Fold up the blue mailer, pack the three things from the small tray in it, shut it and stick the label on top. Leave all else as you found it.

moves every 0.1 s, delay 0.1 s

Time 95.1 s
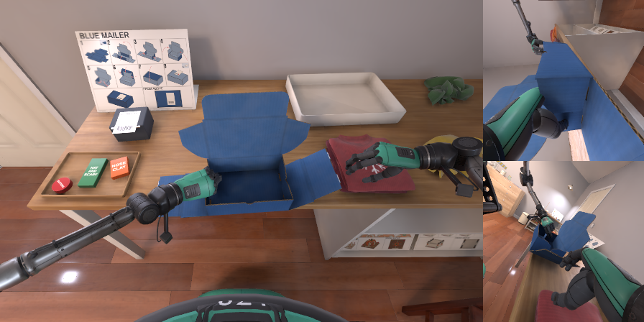C552 R590623334452587509415451518052t515513624i523580626m506581625r490541566l478539560e615578251 L482637339512557582402519501000t510461623i524448626m506447625r490457556l478458551e398582244 E500549

hold
R500500501500500500500
hold
Rt500509500
Rt499517501
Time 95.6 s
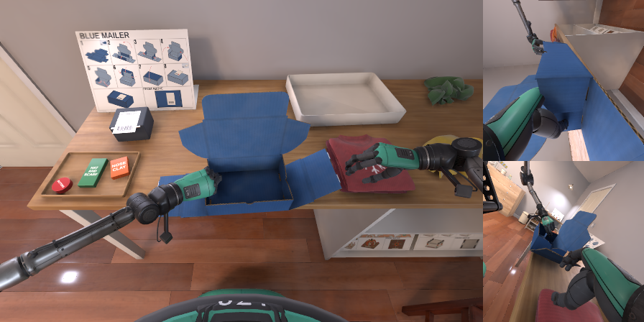C552 R590623334452587509415451518051t515514625i523580626m506581625r490541566l478539560e615578251 L482637339512556582402519501000t510461623i524448626m506447625r490457556l478458551e398582244 E500549

Rt500521499
Rt501521498
Rt503522496
hold
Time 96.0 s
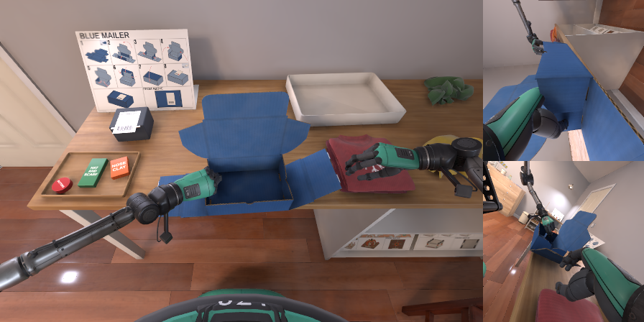C552 R590623334452587509415451518026t515539623i523580626m506581625r490541566l478539560e615578251 L482637339512556582402519501000t510461623i524448626m506447625r490457556l478458551e398582244 E500549

hold
hold
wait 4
R500501502
R500502503
